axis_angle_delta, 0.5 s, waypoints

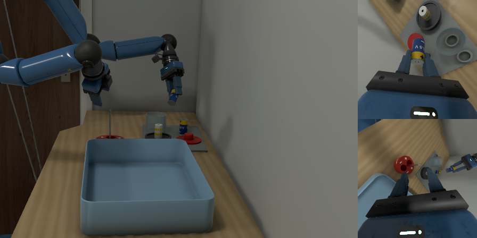R 486 -46 230, -19 70 -68, 6 70 71, 50. L 603 355 171, 34 -44 -83, -75 41 -52, 32. Base. Camera 1175 -1358 561, -30 92 -26, 95 32 5

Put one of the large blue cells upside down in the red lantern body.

right position: 4.7 9.6 4.5; rotation: 0.92 0.37 0.15 25.8
left position: -3.7 -12.6 5.0; rotation: -0.97 0.25 0.07 40.0; gripper: 2.0
base: 0.0 0.0 0.0
